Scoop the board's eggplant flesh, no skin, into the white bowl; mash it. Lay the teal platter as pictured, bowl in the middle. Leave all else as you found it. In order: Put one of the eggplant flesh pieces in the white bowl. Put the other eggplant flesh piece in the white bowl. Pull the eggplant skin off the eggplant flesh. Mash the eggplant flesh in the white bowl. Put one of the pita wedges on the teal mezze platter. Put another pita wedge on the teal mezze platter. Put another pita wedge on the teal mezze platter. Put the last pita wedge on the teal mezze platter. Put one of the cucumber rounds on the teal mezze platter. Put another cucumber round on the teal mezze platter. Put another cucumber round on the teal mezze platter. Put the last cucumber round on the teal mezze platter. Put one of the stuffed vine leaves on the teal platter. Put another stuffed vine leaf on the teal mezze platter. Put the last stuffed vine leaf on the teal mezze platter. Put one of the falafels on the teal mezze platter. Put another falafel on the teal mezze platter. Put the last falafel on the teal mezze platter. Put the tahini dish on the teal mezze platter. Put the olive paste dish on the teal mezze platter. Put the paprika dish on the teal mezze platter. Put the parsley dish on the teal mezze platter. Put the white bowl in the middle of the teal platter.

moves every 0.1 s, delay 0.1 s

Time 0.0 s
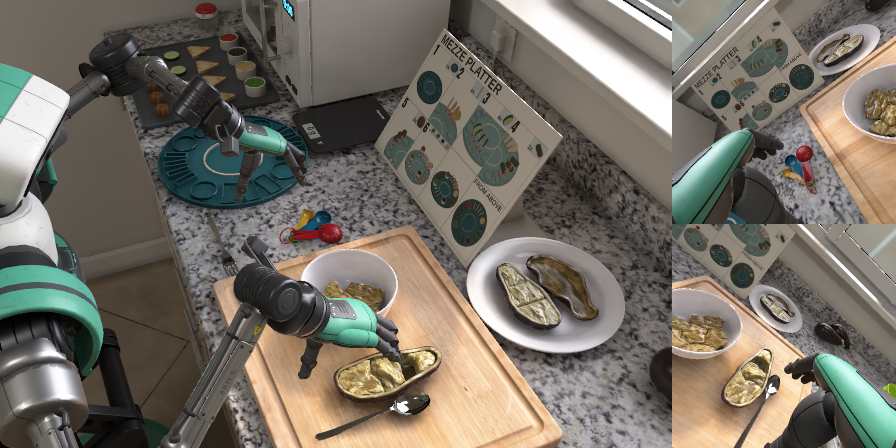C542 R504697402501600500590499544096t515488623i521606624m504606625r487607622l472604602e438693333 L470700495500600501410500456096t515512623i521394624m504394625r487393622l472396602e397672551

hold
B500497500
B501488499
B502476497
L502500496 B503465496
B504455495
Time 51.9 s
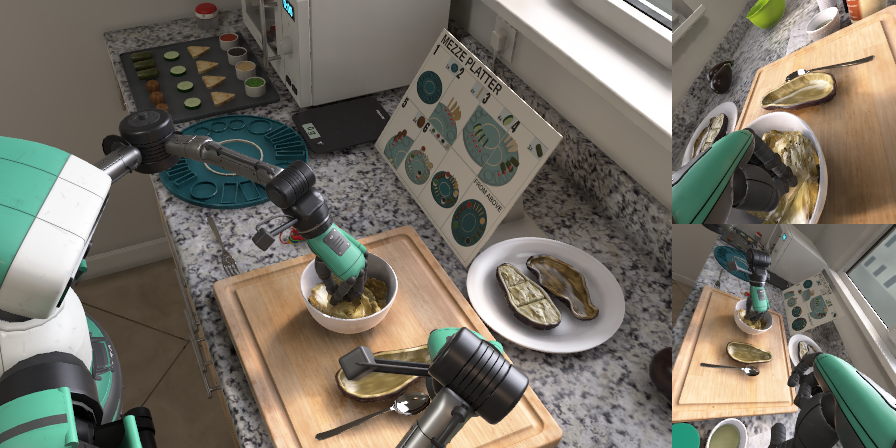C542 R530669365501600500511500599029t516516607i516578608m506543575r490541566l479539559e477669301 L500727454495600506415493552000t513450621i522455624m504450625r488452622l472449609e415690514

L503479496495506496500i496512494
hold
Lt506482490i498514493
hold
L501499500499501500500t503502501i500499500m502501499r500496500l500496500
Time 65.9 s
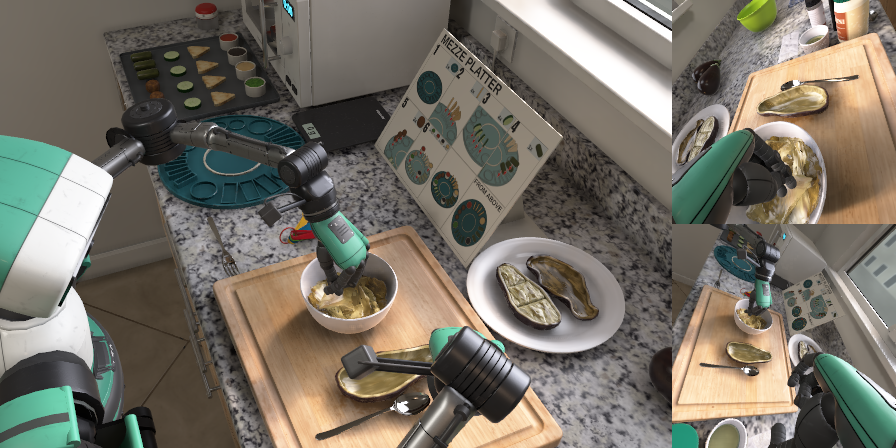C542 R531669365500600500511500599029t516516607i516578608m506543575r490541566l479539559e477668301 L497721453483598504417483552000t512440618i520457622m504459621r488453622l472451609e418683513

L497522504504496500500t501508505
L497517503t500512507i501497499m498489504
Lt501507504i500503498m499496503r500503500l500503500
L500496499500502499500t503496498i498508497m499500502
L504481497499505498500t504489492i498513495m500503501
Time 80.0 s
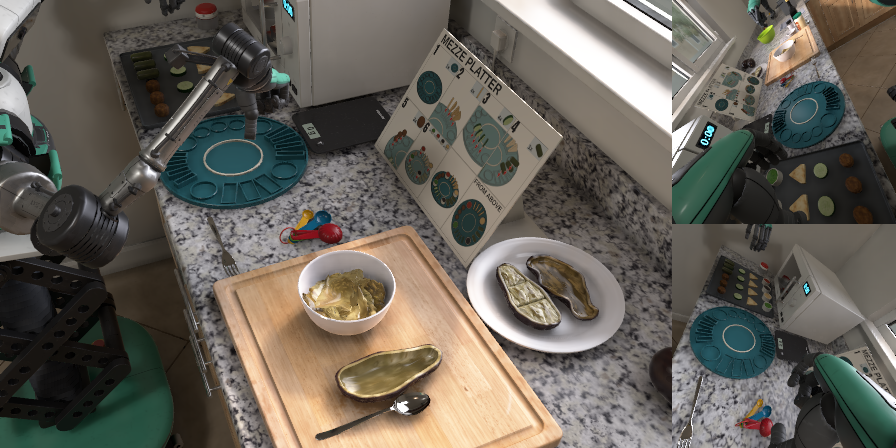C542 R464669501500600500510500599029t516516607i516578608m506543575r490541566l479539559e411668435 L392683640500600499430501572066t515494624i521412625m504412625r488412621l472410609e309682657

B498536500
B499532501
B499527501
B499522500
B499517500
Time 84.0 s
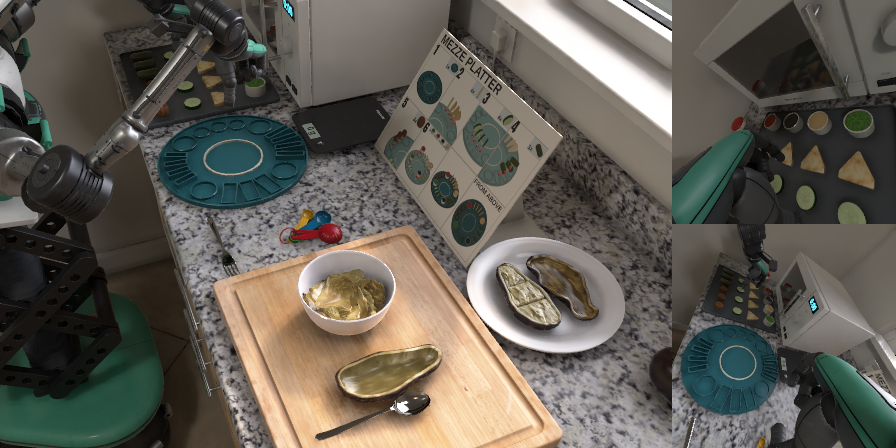C542 R454669522501600500510500600029t516516607i516578608m506543575r490541566l479539559e401668457 L408711635496600501467499406044t515494625i515413626m506456575r490460566l479461560e338672668

Re498499499 L516517483500463501500e535479462
L515519484500464501500e531485462
L512524487500471501500e525493468
L510526491500480500500e516496477
L505518496500490500500e509497486
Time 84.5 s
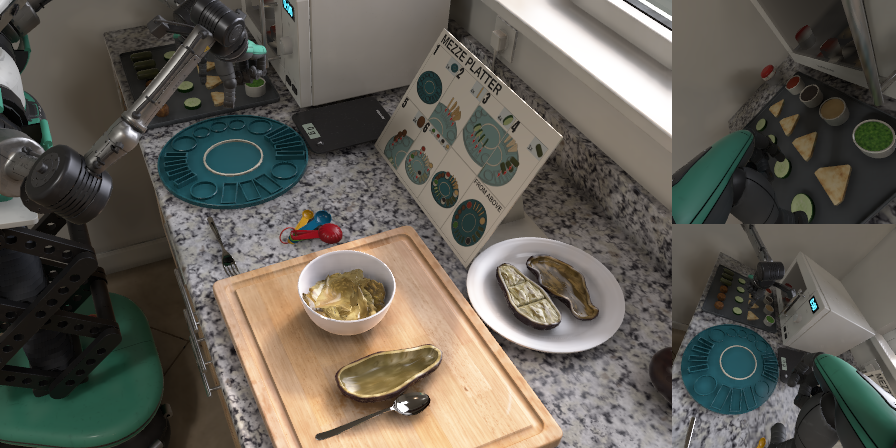C542 R454669522500600500510500600029t516516607i516578608m506543575r490541566l479539559e401668457 L416721628495600498528500404044t515494625i515413626m506456575r490460566l479461560e356663650

L501507499
L499500500
L499500500500500499500
hold
hold
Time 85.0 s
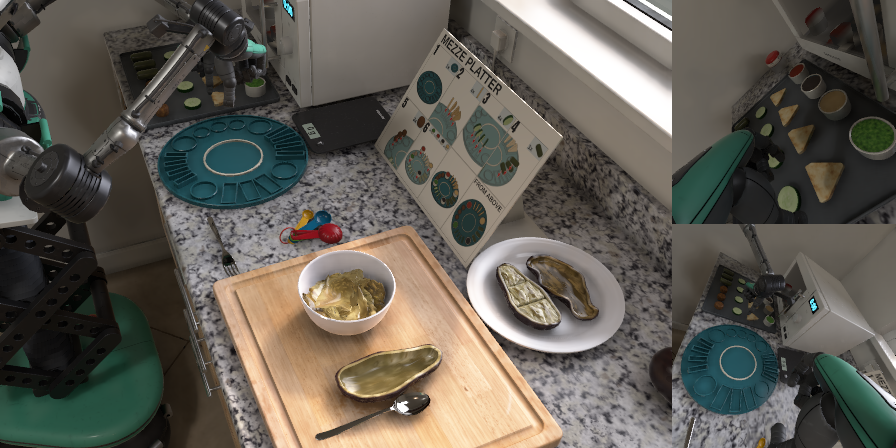C542 R454669522500600500510500600029t516516607i516578608m506543575r490541566l479539559e400668456 L418726627495600498537500407044t515494625i515413626m506456575r490460566l479461560e358663647

L508508502500502500500e504501495
Re502502501 L515516504500504500500e507501490
L514520504e507502490
L509520503500502500500
L504518501
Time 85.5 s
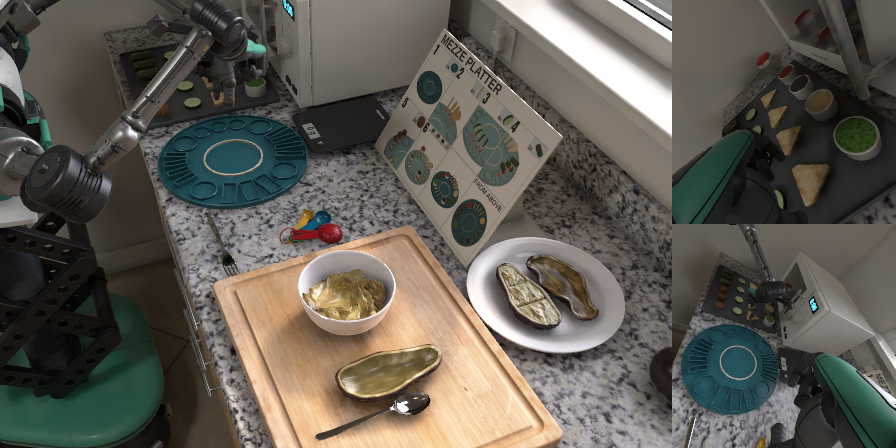C542 R454669521500600500510500599029t516516607i516578608m506543575r490541566l479539559e401669457 L422732628495600498534500406044t515494625i515413626m506456575r490460566l479461560e361663644

L500516500
L499510500
hold
L500500500
hold
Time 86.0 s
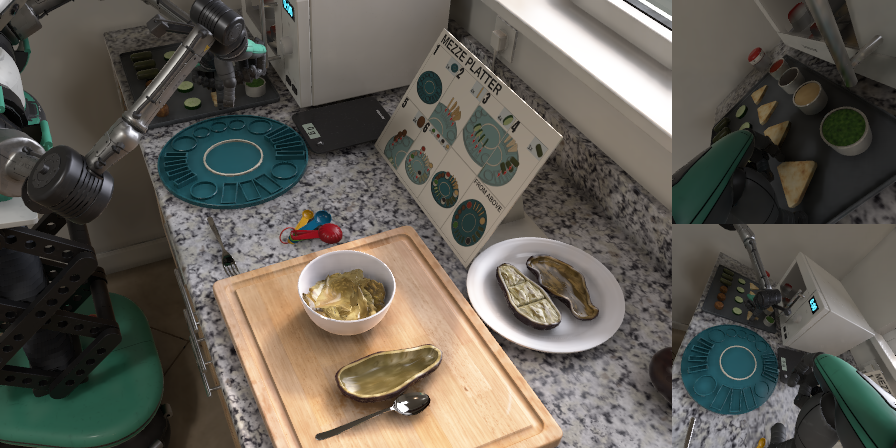C542 R454669522500600500510500600029t516516607i516578608m506543575r490541566l479539559e401669457 L423738628495600498533500406044t515494625i515413626m506456575r490460566l479461560e362667643

hold
L500502500
L500503500
Li500499500
hold
L499503501
hold
Lt500498500i500502500
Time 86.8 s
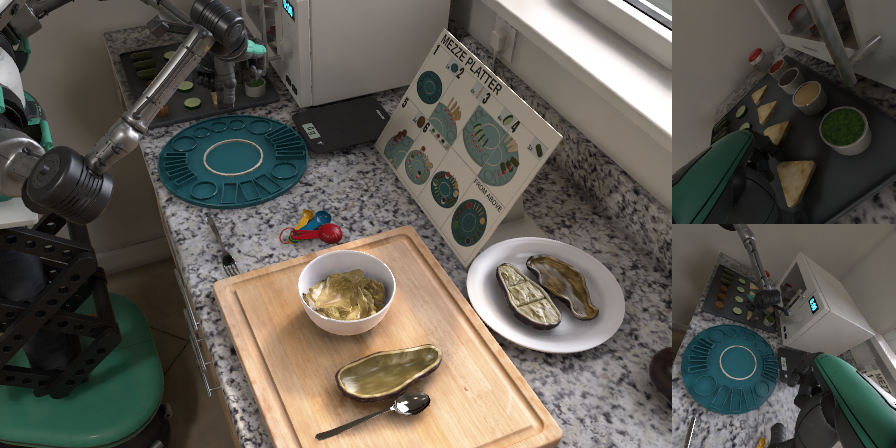C542 R454669521500600500510500600029t516516607i516578608m506543575r490541566l479539559e401669457 L423738628495600499533501406045t515494625i515413625m506456575r490460566l479461560e362667643

L499502501t500496500i500504500
L498501501i500505500
Lt500497500i500505500
L499501500t500497500i500505500
Lt500497500i500505500
Lt500497500i500505500
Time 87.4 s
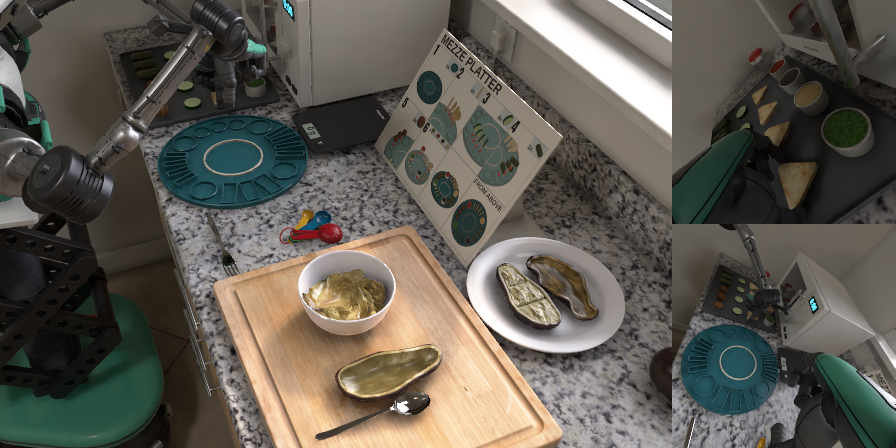C542 R454669522500600500510500600029t516516607i516578608m506543575r490541566l479539559e401669457 L422738629495600499533501406037t515489625i515417625m506456575r490460566l479461560e362666644

Lt500497500i500505500
Lt500497500i500505500
Lt499501500i500501500
Lt500497500i501505500m500500499l500500499
Lt500492499i501509499m500500497r500500497l500500497
Lt501489499i501512499l501500497
Lm500500497r500500497
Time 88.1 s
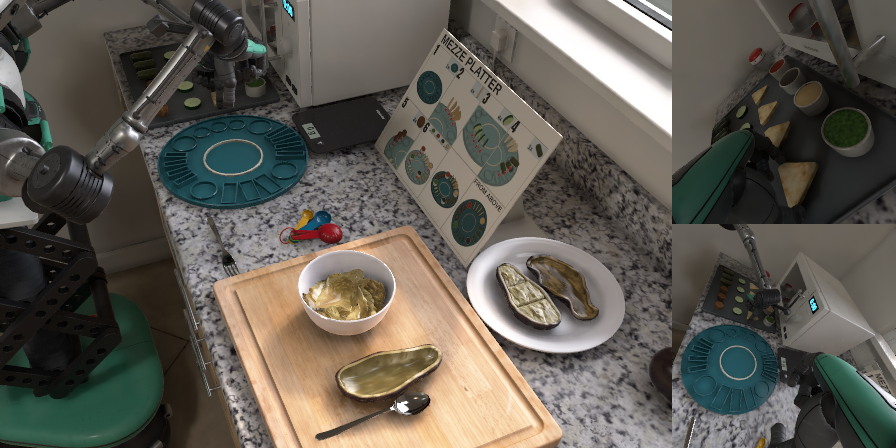C542 R454669522500600500510500600029t516516607i516578608m506543575r490541566l479539559e401669457 L422738629495600499533501406034t515486624i515419625m506456573r490460564l478461558e362667644

Lt501488499i501513499m500500497r500500497l501499497
Lm500500497
Lm500500497r500500497
Lm500500497r500499497l500500498
L500501499499502501500
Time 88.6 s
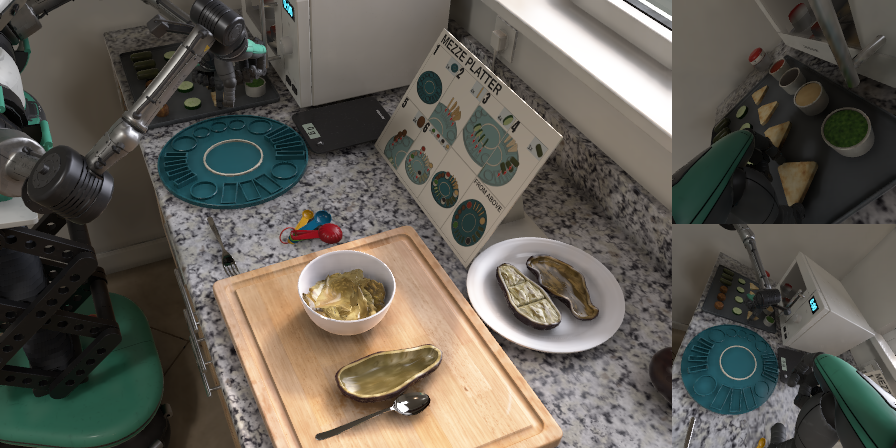C542 R454669522500600500510500600029t516516607i516578608m506543575r490541566l479539559e401669457 L422738629495600499533501406033t515486625i515420625m506456568r490460560l479460555e362667644

L500501499499510504500m500500497r500499497l500499498
L501501499499520507500
L502501500500525509500m500500497r500499498l500499498
L502501499500526511500e500496498
L502502498502526513500
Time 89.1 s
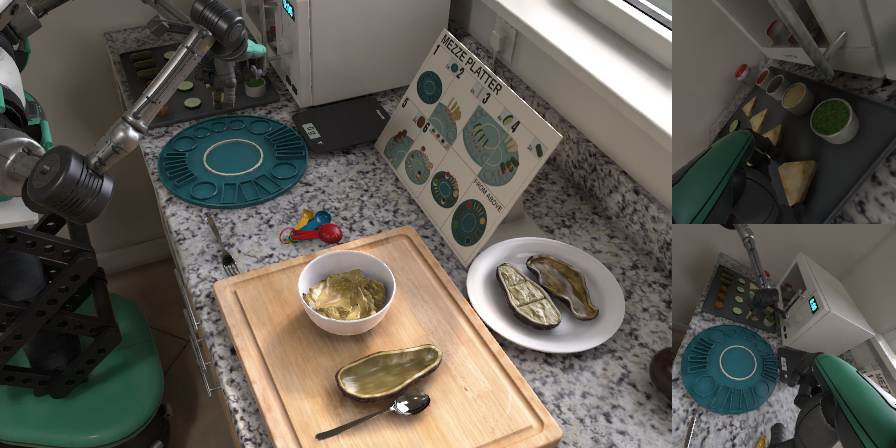C542 R454669522500600500510500600029t516516607i516578608m506543575r490541566l479539559e401669457 L423738629487599500511501401033t516486625i515420625m506456565r490459557l478459552e361666644

L501502498503525515500t499488499m500499499r499499499l500499499
L501503498505522517500
L502504497507520519500
L502504497509519520500
L502505497510518521500
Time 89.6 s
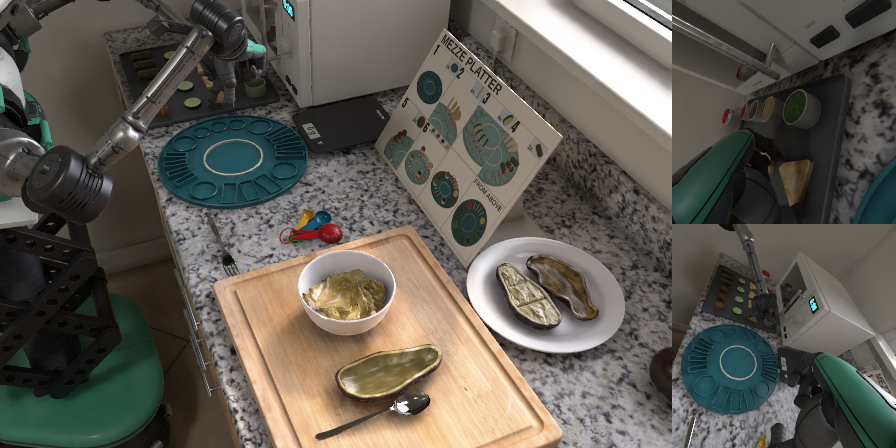C542 R454669522500600500510500600029t516516607i516578608m506543575r490541566l479539559e401669457 L423738628462591514471503404033t515486625i515420625m506455563r490458556l478458551e365666639

L501505497510517521500e513507473
L501504497510516520500
L500503498508513515500t503488499r500499500
L500501499505509510500
L500496500
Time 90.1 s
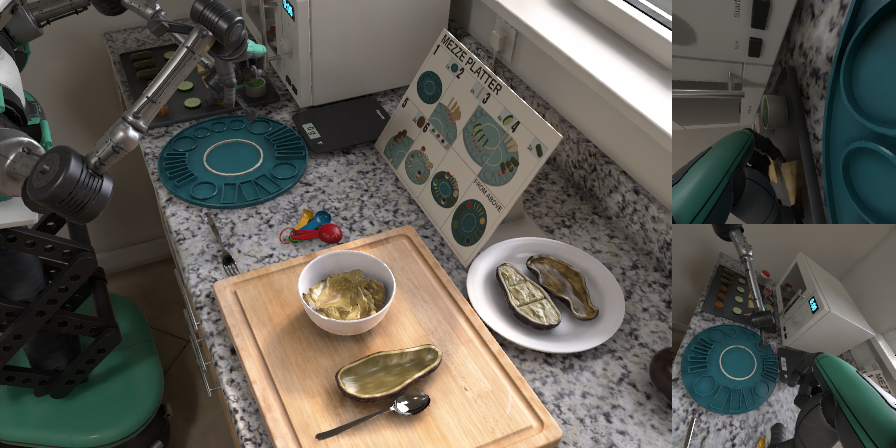C542 R454669522500600500510500600029t516516607i516578608m506543575r490541566l479539559e401669457 L423739628441570540445501417034t514486625i515420625m506455563r489458556l478458551e370669627

L500489500
L500477500
L501467497499501499500
L508463487493506494500
L517464475487511489500
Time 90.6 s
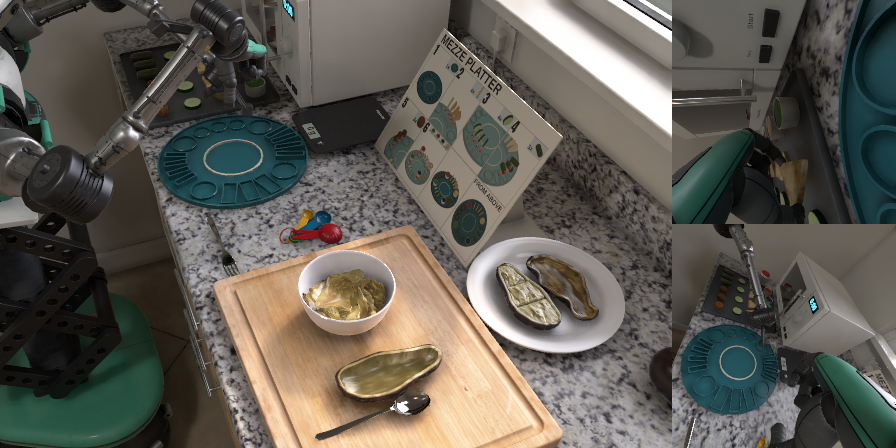C542 R454669522500600500510500600029t516516607i516578608m506543575r490541566l479539559e401669457 L424730628440568543441500419034t515486625i515420625m506455563r490457556l478458551e369666627

L525472465481515484500
L529480460477518481500
L531485458474519481500
L532487458473519481500
L532491458472519482500
